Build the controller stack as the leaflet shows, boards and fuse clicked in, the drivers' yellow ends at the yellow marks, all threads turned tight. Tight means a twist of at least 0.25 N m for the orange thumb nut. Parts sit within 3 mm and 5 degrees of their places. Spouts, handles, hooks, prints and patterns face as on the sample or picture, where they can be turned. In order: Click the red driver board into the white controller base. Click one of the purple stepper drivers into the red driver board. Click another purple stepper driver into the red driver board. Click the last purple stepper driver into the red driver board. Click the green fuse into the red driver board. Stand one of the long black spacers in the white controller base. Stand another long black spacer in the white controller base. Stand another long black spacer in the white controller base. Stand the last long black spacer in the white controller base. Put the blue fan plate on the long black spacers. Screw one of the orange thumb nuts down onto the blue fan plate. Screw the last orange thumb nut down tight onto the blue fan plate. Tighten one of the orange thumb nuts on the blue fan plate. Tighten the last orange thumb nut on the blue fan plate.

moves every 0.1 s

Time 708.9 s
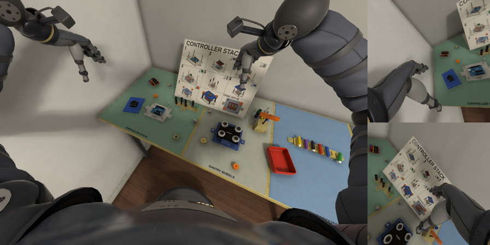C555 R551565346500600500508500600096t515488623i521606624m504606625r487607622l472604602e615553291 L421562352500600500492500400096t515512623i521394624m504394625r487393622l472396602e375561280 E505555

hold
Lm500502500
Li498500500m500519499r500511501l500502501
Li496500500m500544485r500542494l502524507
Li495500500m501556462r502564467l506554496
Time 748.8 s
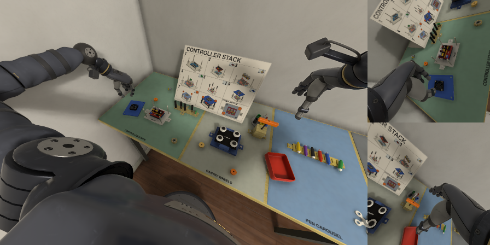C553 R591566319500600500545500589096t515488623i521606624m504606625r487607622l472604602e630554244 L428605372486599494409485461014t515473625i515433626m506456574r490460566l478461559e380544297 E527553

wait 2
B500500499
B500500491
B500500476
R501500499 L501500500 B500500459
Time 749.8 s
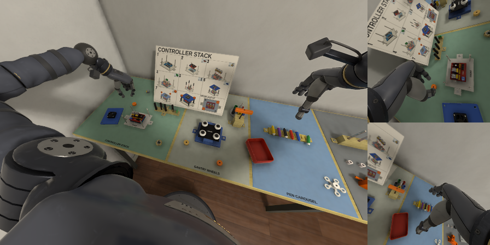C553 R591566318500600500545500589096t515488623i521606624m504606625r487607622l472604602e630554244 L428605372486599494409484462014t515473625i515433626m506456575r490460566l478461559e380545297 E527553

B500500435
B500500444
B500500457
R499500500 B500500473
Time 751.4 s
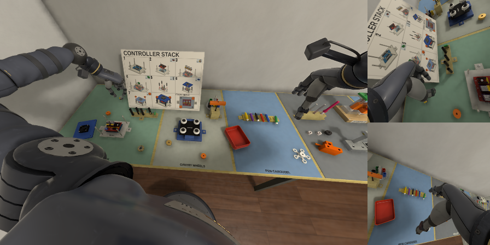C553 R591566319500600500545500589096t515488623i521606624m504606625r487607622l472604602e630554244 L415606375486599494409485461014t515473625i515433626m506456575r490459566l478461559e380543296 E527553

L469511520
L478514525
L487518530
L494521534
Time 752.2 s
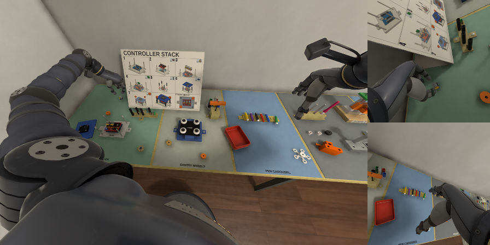C553 R591566319500600500545500589096t515488623i521606624m504606625r487607622l472604602e630554244 L404620395486599493409484462014t515473625i515433626m506456575r490459566l478461559e394564314 E527553

L499505501
hold
L500500500
hold
L501500500
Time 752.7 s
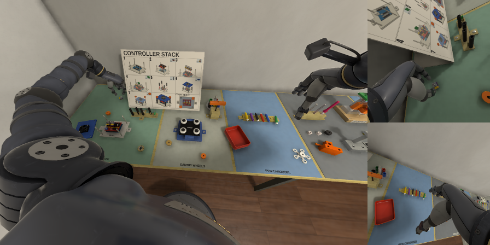C553 R591566319500600500545500589096t515488623i521606624m504606625r487607622l472604602e630554244 L404622396485599494409484462014t515473625i515433626m506456575r490459566l478461559e394565315 E527553

hold
hold
hold
L500502500
L500505500
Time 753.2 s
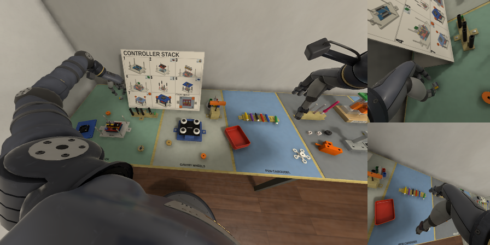C553 R591566319500600500545500589096t515488623i521606624m504606625r487607622l472604602e630554244 L404622396485599494409484462014t515473625i515433626m506456575r490459566l478461559e394565315 E527553

L500510500
L500513500
L500512500
L500508499
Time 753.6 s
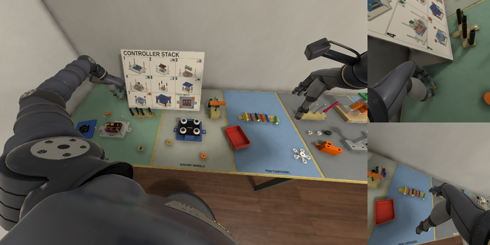C553 R591566319500600500545500589096t515488623i521606624m504606625r487607622l472604602e630554244 L404627396485599494409484462014t515473625i515433626m506456575r490459566l478461559e395566315 E527553

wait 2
L500500500
hold
Lt500495500i500505500
Lt500494500i500506500
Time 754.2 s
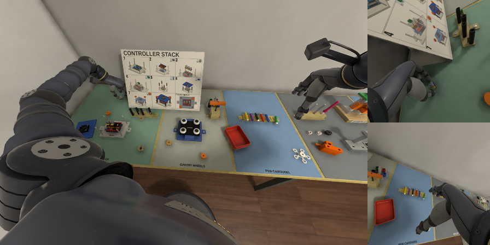C553 R591566319500600500545500589096t515488623i521606624m504606625r487607622l472604602e630554244 L404628395485599494409484462013t515473625i515434626m506456575r490459566l478461559e395567315 E527553

Lt500494500i500506500
Lt500495500i501506500
Lt500495500i501506500
Lt500495500i501506500
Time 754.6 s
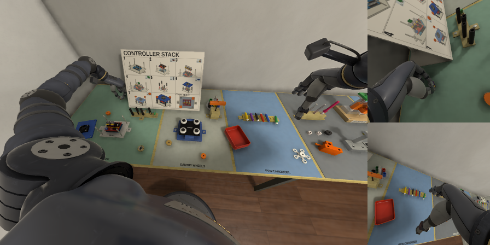C553 R591566319500600500545500589096t515488623i521606624m504606625r487607622l472604602e630554244 L404628396485599494409484462004t515467625i516440626m506456575r490459566l478461559e395567315 E527553

Lt500497499i500504499
Lt501493497i501507497m500500498r500500498l501500499
L500499500t501491497i501508497m500500497r500500497l501500497
L500494500t501490497i502509497
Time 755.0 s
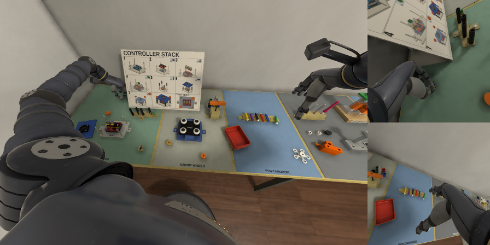C553 R591566319500600500545500589096t515488623i521606624m504606625r487607622l472604602e630554244 L404628395485599494409484462002t515466624i516442626m506456573r490459565l479461558e395567315 E527553

L500488499500499500500m500500497r500500497
L501482495500495500500m500500497r500500497l500500498
L502477490500490500500
L504472481500484500500m500500497r500500497l500499498
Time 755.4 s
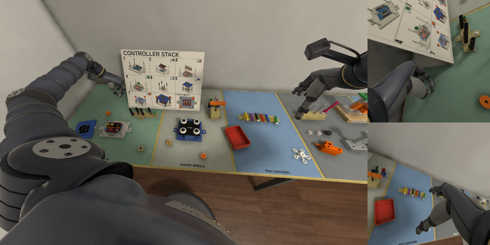C553 R591566319500600500545500589096t515488623i521606624m504606625r487607622l472604602e630554244 L404621393485599493412483455002t515466624i517442626m506456570r490460561l479460555e390562311 E527553

L507469473500479500500
L512472471500478500500m500500497r500499497l500499498
L517478475500480499500
L525483485500481499500m500500497l500499498
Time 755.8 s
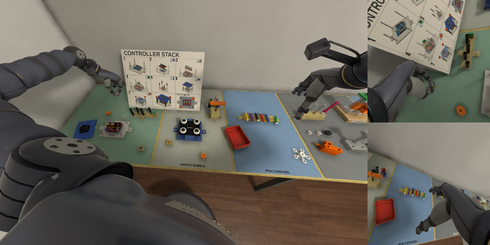C553 R591566319500600500545500589096t515488623i521606624m504606625r487607622l472604602e630554244 L409609383488599489429484431002t515466624i517442626m506456567r490459558l478459553e381544298 E527553

L531488494500480499500
L535492502500480499500r500499499
L533495507499482499500
L526498508499487500500
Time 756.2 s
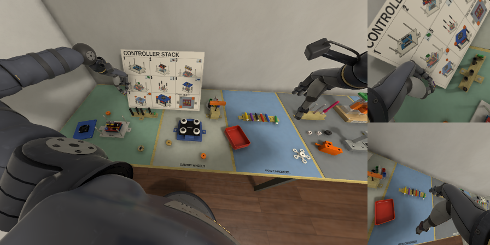C553 R591566319500600500545500589096t515488623i521606624m504606625r487607622l472604602e630554244 L423605382492599486451484415002t515466624i517442626m506456565r490458557l478459552e381543298 E527553

L516499506500493500500
L507499503
L502499501
hold
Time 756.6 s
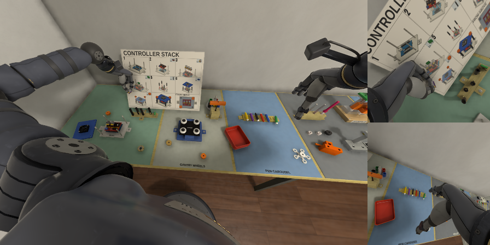C553 R591566319500600500545500589096t515488623i521606624m504606625r487607622l472604602e630554244 L427605384493599485456484412002t515466624i517442626m506456565r490458557l478459552e382547300 E527553

hold
B500500501
B500500509
B500500524
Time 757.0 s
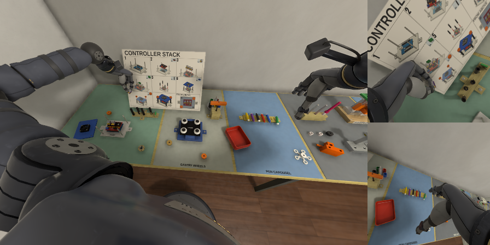C553 R591566319500600500545500589096t515488623i521606624m504606625r487607622l472604602e630554243 L427605384493599485456484412002t515466624i517442626m506456565r490458557l478459552e382547301 E527553

L499500499t502491498i500509497 B500500541
R497499501 B500500555
L497501499 B500500564
B500500570
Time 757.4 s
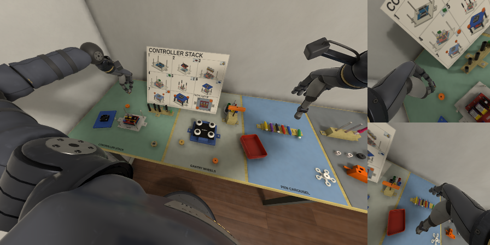C553 R590566319500600500545500589096t515488623i521606624m504606625r487607622l472604602e630554241 L427605383493599485456484412002t516466625i516442626m506456565r490458557l478459552e384547303 E527553

R500500500 B500500570
L500499500 B500500565
B500500555
B500500543
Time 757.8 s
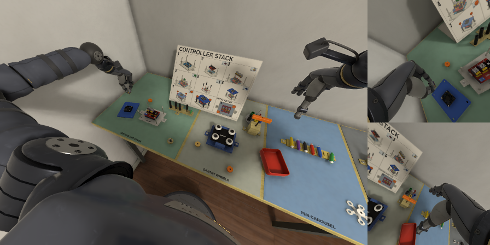C553 R590566319500600500545500589096t515488623i521606624m504606625r487607622l472604602e630554242 L427605384493599485456484412002t516466625i516442626m506456565r490458557l478459552e383546301 E527553

R501500499 L502499500 B500500527
B500500511
R503500498 L503499500
hold
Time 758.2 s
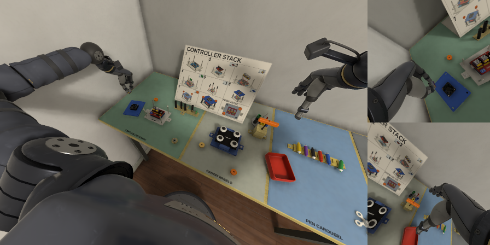C553 R591566319500600500545500589096t515488623i521606624m504606625r487607622l472604602e630554244 L427605384493599485456484412002t516466625i516442626m506456565r490458557l478459552e382547300 E527553

hold
R499500500
hold
hold
hold
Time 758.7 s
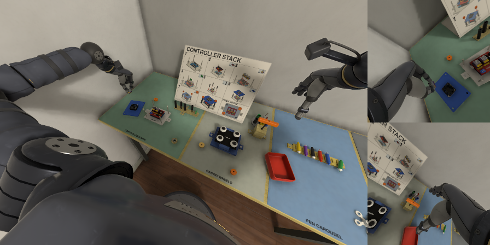C553 R591566319500600500545500589096t515488623i521606624m504606625r487607622l472604602e630554244 L427605384493599485456484412002t516466625i516442626m506456565r490458557l478459552e382547300 E527553

L505500497
L511501494
L521502489
L530503485
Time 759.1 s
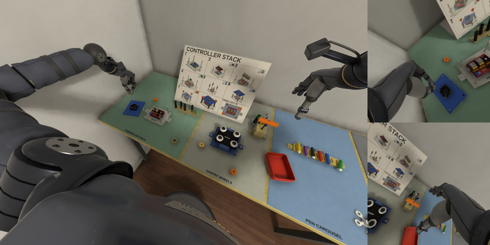C553 R591566319500600500545500589096t515488623i521606624m504606625r487607622l472604602e630554244 L432606381493599485456484412002t516466625i516442626m506456565r490458557l478459552e382547300 E527553

L539504480
L545505477
L548505476
L547505476t500491497
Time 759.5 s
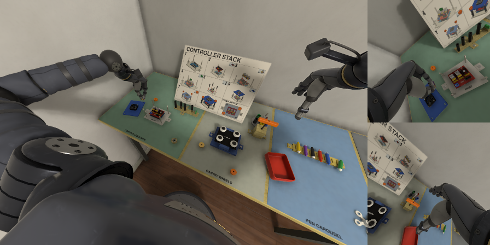C553 R591566319500600500545500589096t515488623i521606624m504606625r487607622l472604602e630554244 L447607374493599485456484412002t516466625i516442626m506456565r490458557l478459552e384553303 E527553

L546508476
L543511478
L535515482
L524517488
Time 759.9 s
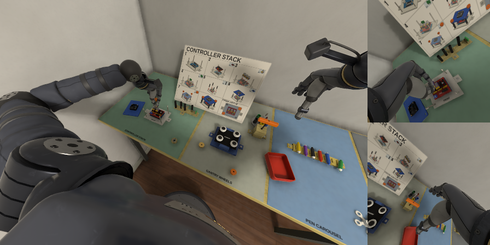C553 R591566319500600500545500589096t515488623i521606624m504606625r487607622l472604602e630554244 L468612363493599486456484412002t515466625i516442626m506456565r490458557l478459552e390565310 E527553

L513517493
L504514497
L500507499
hold
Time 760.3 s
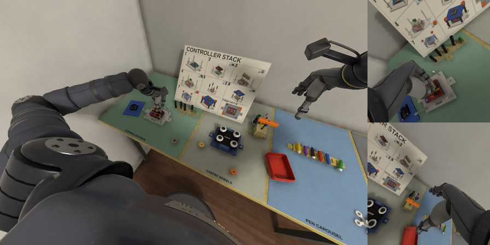C553 R591566319500600500545500589096t515488623i521606624m504606625r487607622l472604602e630554244 L471618361493599485456484412002t515466625i516442626m506456565r490458557l478459552e391569311 E527553

L500500500
hold
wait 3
L500501500501500500500
L500502500501499500500
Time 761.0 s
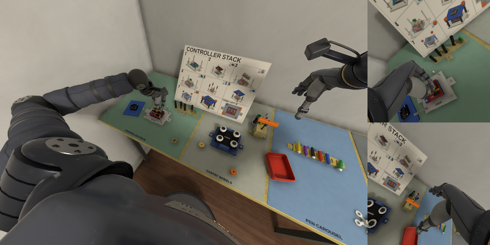C553 R591566319500600500545500589096t515488623i521606624m504606625r487607622l472604602e630554244 L471618362493599486456484412002t515466625i516442626m506456565r490458557l478459552e391569311 E527553

L499502499
L499501499501499499500
L500501500
hold
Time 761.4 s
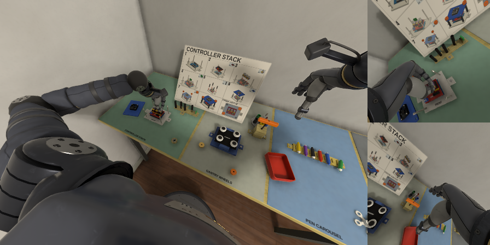C553 R591566319500600500545500589096t515488623i521606624m504606625r487607622l472604602e630554244 L471619362494599487457486411002t515466625i516442626m506456565r490458557l478459552e391568310 E527553

hold
hold
L500501500500495500500t501486496i502514496
L499504500500491500500t501481494i503519493
L499506500500489500500t502481494m500499499r499499499
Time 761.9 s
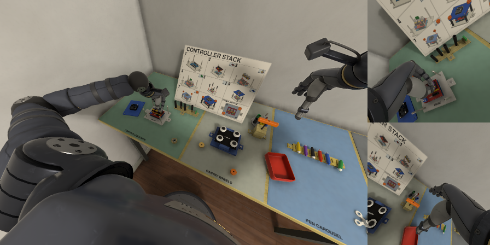C553 R591566319500600500545500589096t515488623i521606624m504606625r487607622l472604602e630554244 L471619362495599487463486408001t515465624i516442626m506456565r490458557l478459552e391569310 E527553

L499507500500489500500
L499509500500492501500m500499499l500500499
L498509500500496501500
L498507500499498500500
